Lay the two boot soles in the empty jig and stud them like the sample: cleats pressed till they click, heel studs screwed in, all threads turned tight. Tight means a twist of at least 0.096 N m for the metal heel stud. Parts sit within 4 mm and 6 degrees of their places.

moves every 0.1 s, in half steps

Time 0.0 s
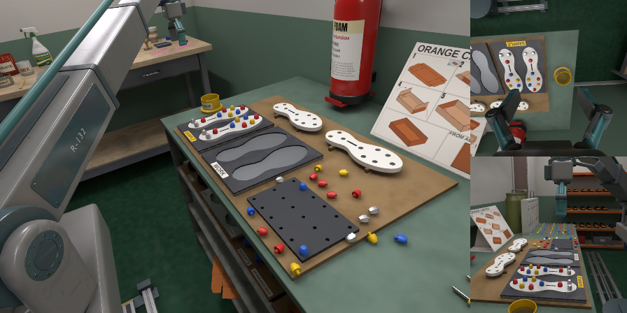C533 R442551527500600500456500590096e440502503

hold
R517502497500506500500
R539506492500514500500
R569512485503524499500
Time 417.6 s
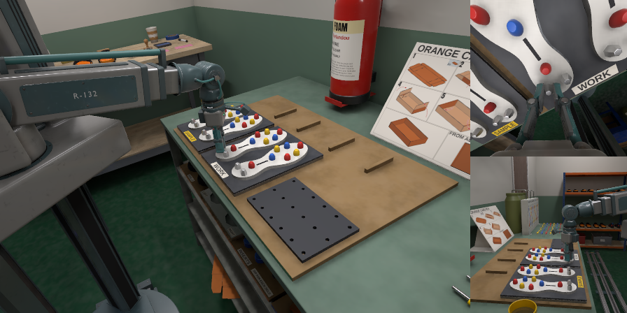C533 R474617450500600499490499401015e454556436

R500500500500526500500
R500502500500556500500
R500502500500592500500
R500502500500620500500
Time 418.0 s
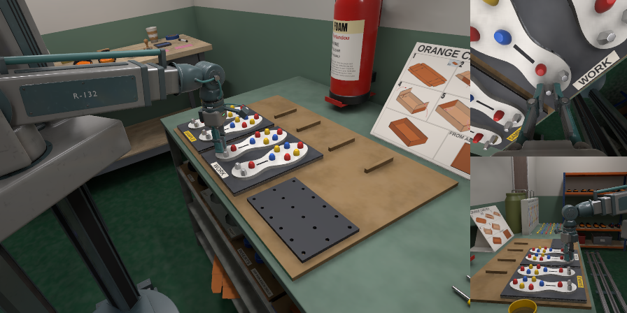C533 R474617450500600499462499407015e454556436

R500502500500634500500
R500502500500638500500
R500502500500640500500
R500500500498642499500
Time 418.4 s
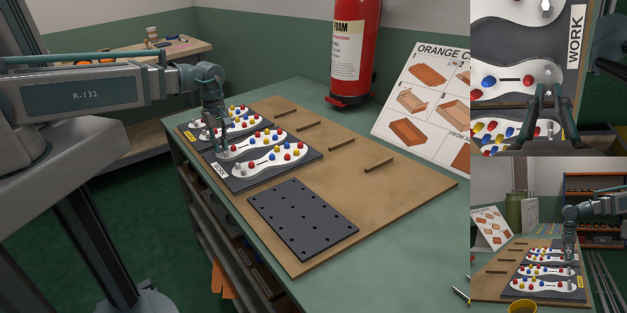C533 R474617450499600500407499463015e454556436

R500500500498642499500
R500500500498642499500
R500500500498642499500
R500500500498640499500
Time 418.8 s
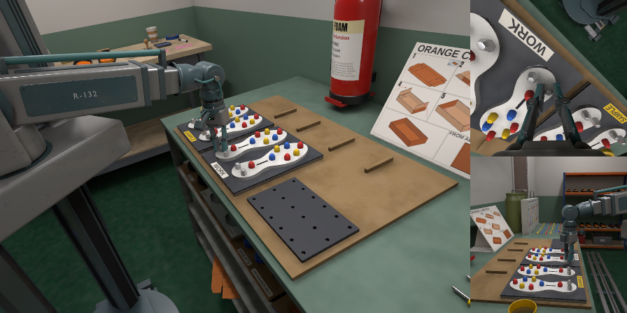C533 R474617450500600500410500545015e454556436

R500500500500640500500
R500500500500640500500
R500500500500642500500
R500500500498642499500
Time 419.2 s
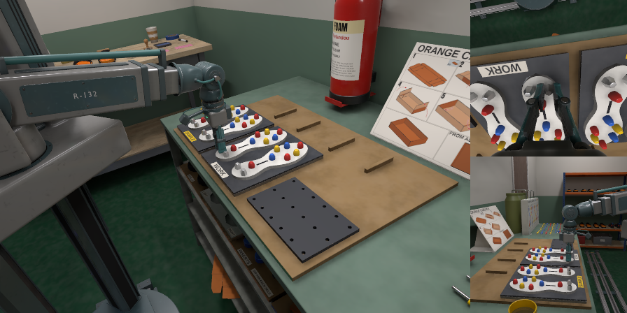C533 R474617450499600500473500596015e454556435

R500500500498642499500
R500500500498642499500
R500500500500642500500
R500500500500640500500
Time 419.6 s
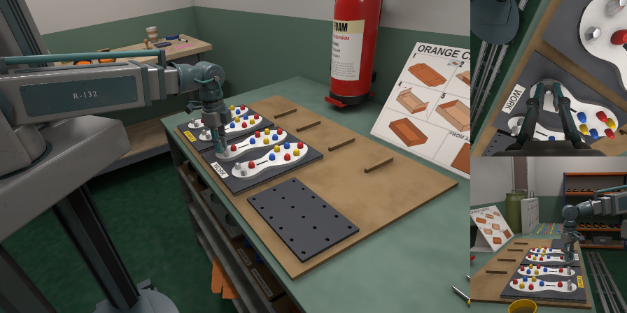C533 R474617450500600500553500585015e454556436

R500500500500640500500
R500500500500640500500
R500500500499642502500
R500500500499642502500
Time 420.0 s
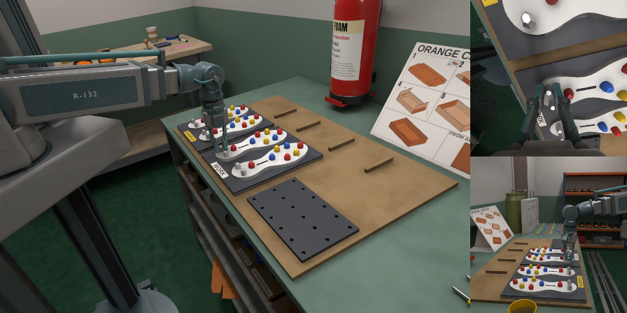C533 R474617450500600500598500517015e454556435

R500500500497642501500
R500500500498616499500
R500500500500572500500
hold
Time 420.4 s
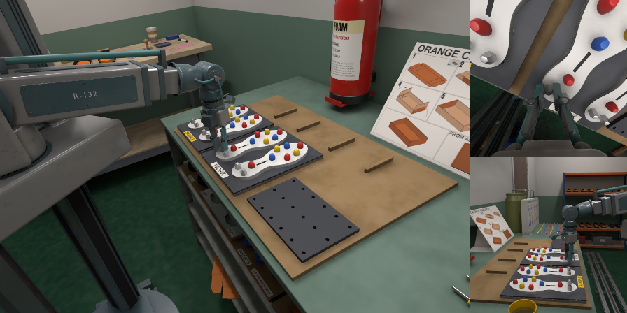C533 R474617450500600500587500450015e454556436

hold
hold
hold
R500500500500500500510
R500500500500500500508
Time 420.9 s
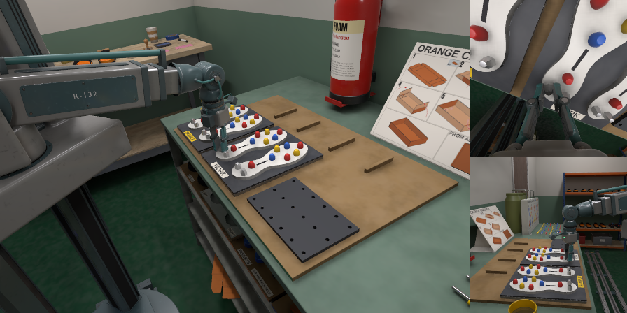C533 R474617450500600500585500447015e454556436

hold
hold
hold
hold
R500500500500476500500
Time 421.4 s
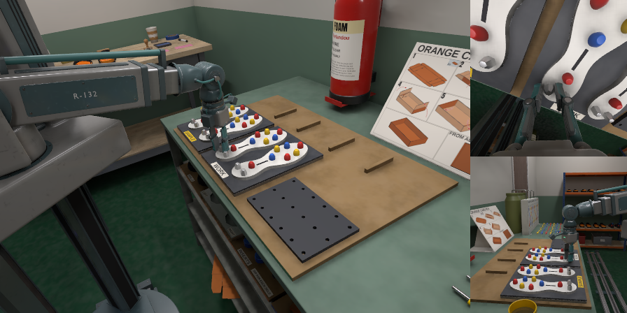C533 R474617450500600500585500447024e454556436

R500500500500434500500
R500500500500394500500
R500500500500372500500
R500500500500366500500
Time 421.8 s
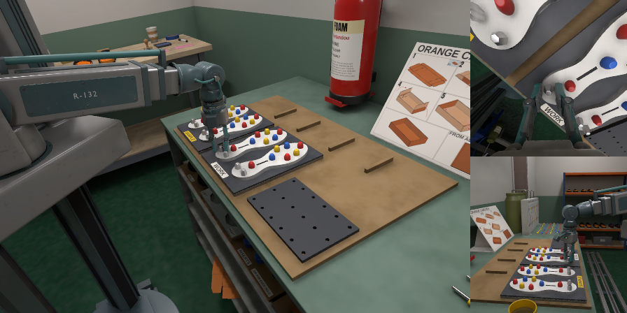C533 R474617450500600500599500484024e454556436

R500500500500364500500
R500500500500364500500
R500500500500364500500
R500500500499364502500
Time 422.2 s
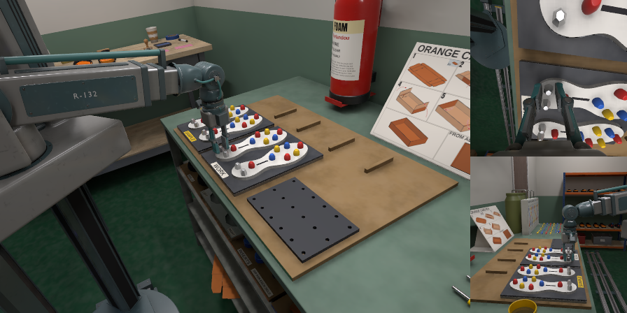C533 R474617450500600500573500568024e454556436

R500500500499364502500
R500500500500364500500
R500500500502364501500
R498500499502364501500
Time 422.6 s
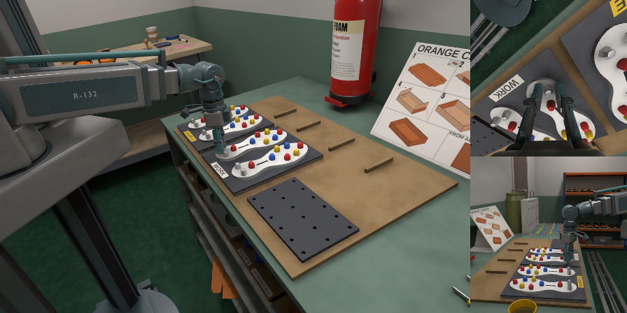C533 R474617450500600500502500600024e454556436

R500500500500364500500
R500500500500366500500
R500500500500366500500
R500500500500364500500
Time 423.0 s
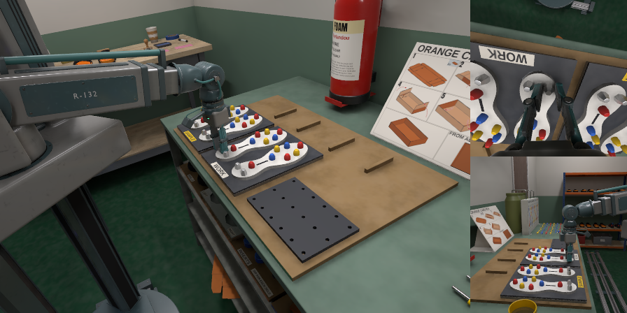C533 R474617450500600500429500571024e454556436

R500500500500364500500
R500500500500364500500
R500500500500364500500
R500500500500364500500
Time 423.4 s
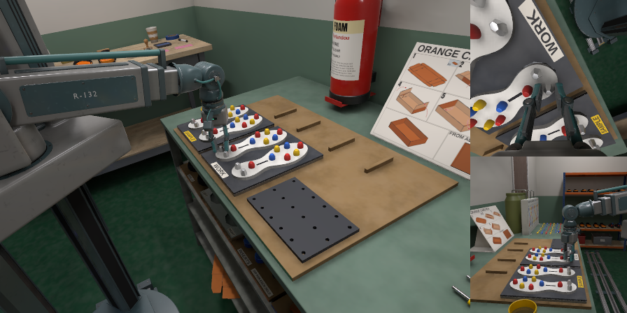C533 R474617450500600500400500508024e454556436

R500500500500364500500
R500500500500364500500
R500500500500364500500
R500500500500364500500
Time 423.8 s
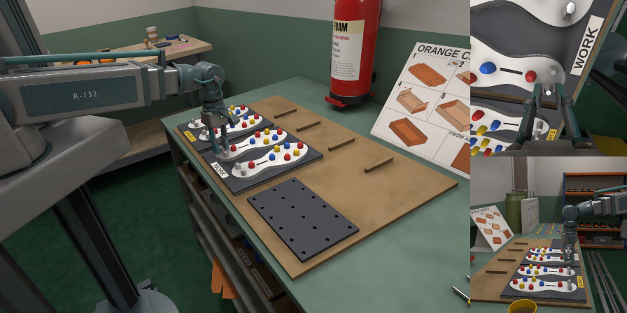C533 R474617450500600500432500426024e454556436

R500500500500364500500
R500500500500388500500
R500500500500432500500
R500500500500470500500
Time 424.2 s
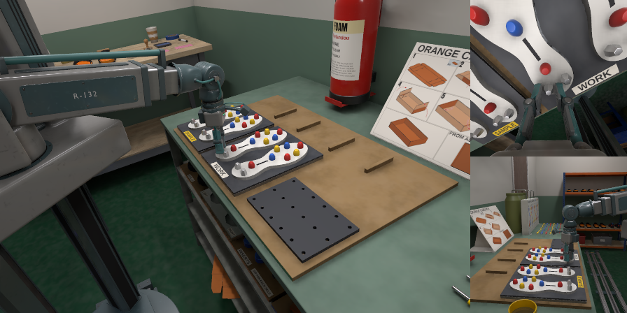C533 R474617450500600500493500400024e454556436

hold
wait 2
R500500500500500500477
hold
hold
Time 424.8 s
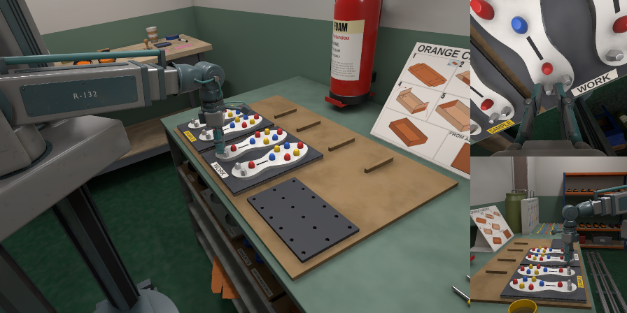C533 R474617450500600500497500400023e454556436

hold
hold
hold
hold
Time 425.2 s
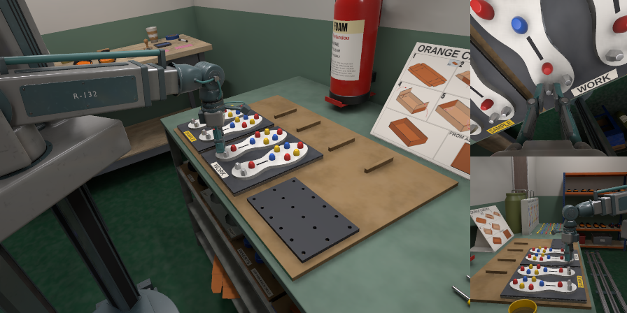C533 R474617450500600500497500400016e454556436

hold
R500500500500510500500
R500502500500526500500
R500502500500556500500
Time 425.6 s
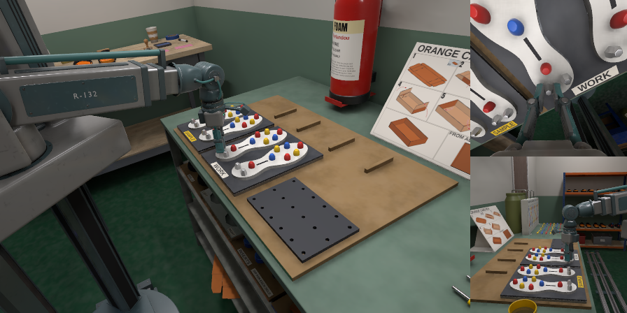C533 R474617450500600500491500400015e454556436

R500502500500590500500
R500502500500618500500
R500502500500634500500
R500502500500638500500
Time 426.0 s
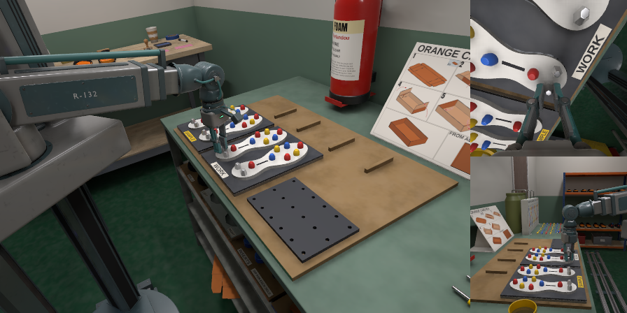C533 R474617450500600500428500431015e454556436

R500502500500640500500
R500502500500640500500
R500502500500640500500
R500502500500640500500
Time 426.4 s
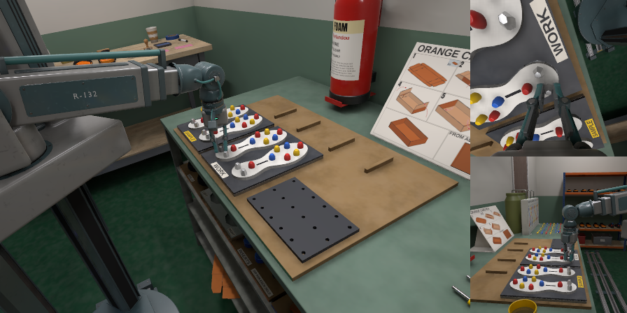C533 R474617450500600500400500506015e454556436

R500502500500638500500
R500500500500638500500
R500500500500640500500
R500500500500640500500
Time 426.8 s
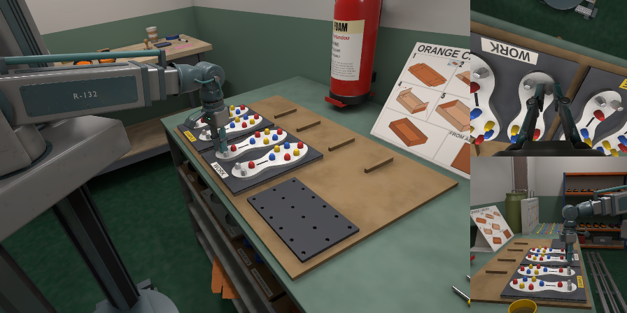C533 R474618450500600500437500577015e454556435

R500500500498640499500
R500500500498640499500
R500500500500640500500
R500500500500638500500
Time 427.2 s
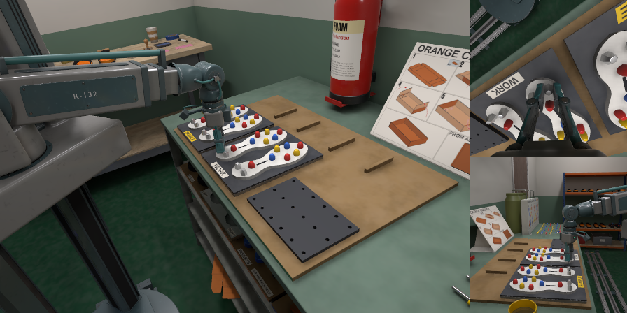C533 R474618450500600500514500599015e454556436

R500500500500638500500
R500500500500638500500
R500500500500640500500
R500500500500640500500
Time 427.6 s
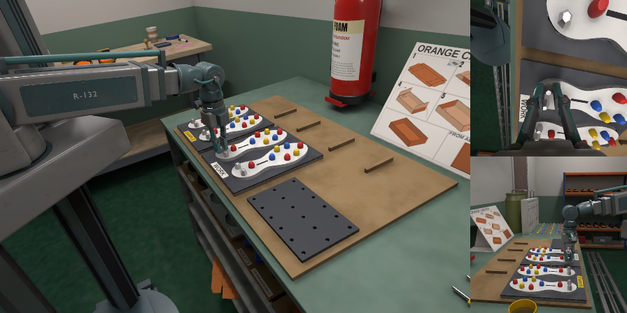C533 R474618450500600500582500557015e454556435

R500500500500640500500
R500500500499616502500
R500500500499572502500
hold
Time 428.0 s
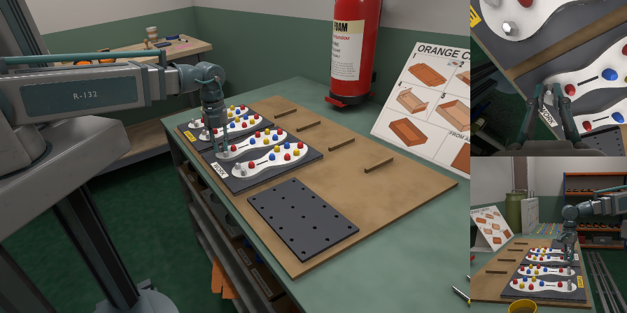C533 R474618450499600500600501504016e454556436

hold
hold
hold
R500500500500504500510
R500500500500504500507
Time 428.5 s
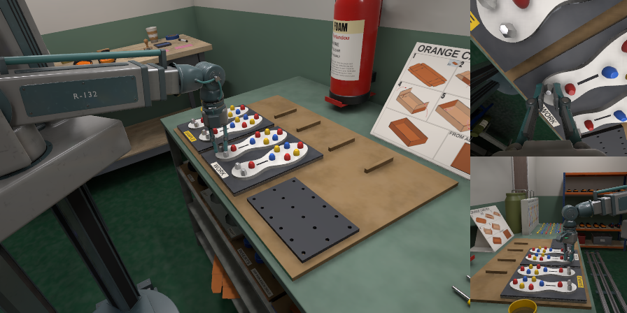C533 R474618450499600500600501500017e454556436

hold
hold
R500496500
R500488500
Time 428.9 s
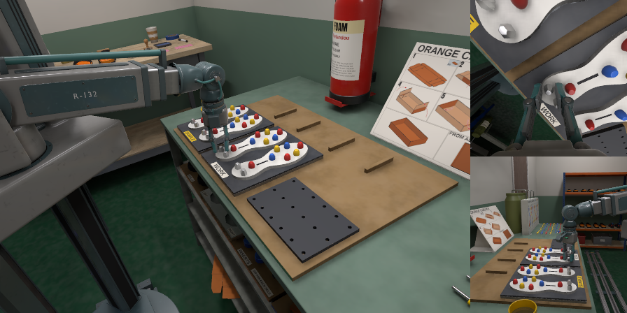C533 R474617450499600500600501498024e454556436

R500478500
R500472500
R500454500
R500428500
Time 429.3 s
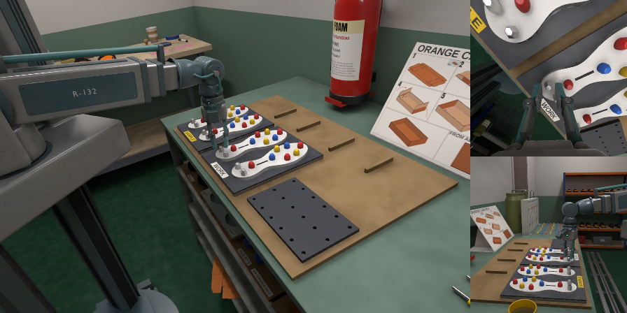C533 R474613450499600500600501498024e454552436

R500404500500500500540
R500390500500500500540
R500386500500500500540
R500386500500500500540
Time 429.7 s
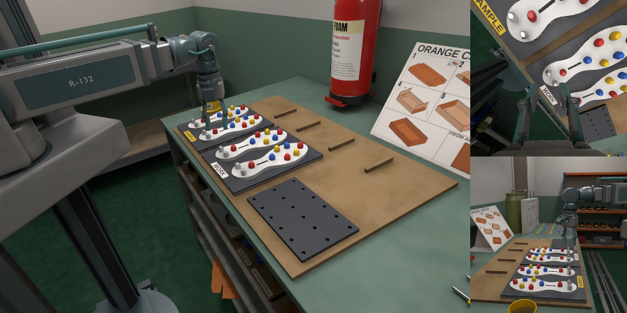C533 R474595450500600500600500498044e454538435

R500408500500500500540
R500444500500500500539
hold
hold
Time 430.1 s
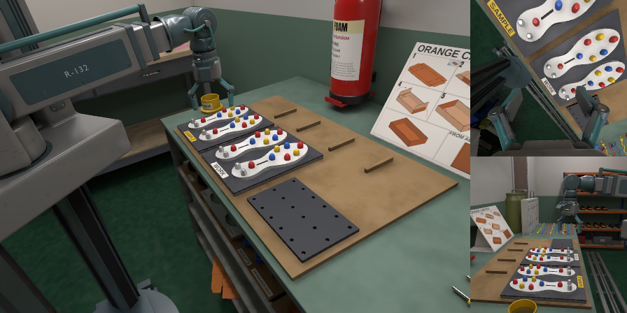C533 R474583450500600500600500498096e454528435

hold
hold
hold
hold
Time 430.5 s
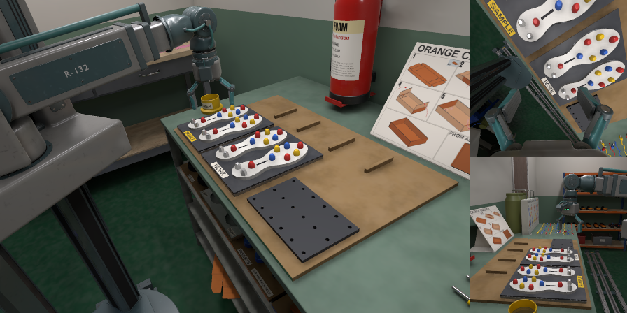C533 R474583450500600500600500498096e454528435

hold
hold
hold
